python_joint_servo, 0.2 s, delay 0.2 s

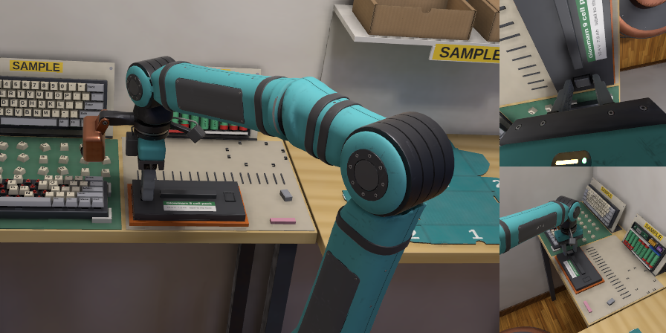R joints -11 -13 121 0 72 -58, 499 88 45, 1 0 -100, -94 35 -1, 38. Camera -721 670 917, 72 -47 -51, -49 -86 12
arm.servo_j([-0.198, -0.235, 2.103, 0.000, 1.264, -1.014])
arm.gripper.move(0.038)

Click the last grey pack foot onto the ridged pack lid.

arm.servo_j([-0.195, -0.239, 2.084, 0.000, 1.289, -1.017])
